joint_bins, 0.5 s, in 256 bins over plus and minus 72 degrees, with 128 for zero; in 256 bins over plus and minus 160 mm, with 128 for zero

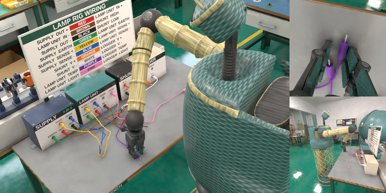R joints 101 13 50 127 -110 -59 -43, 475 46 801, 12 -4 -99, 31 95 0, 30. Torso joints 695. Base. Camera -321 911 2064, 50 -61 -62, -81 -58 -8

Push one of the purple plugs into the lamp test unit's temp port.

131 128 128 127 131 130 120 68 128 128 128 128
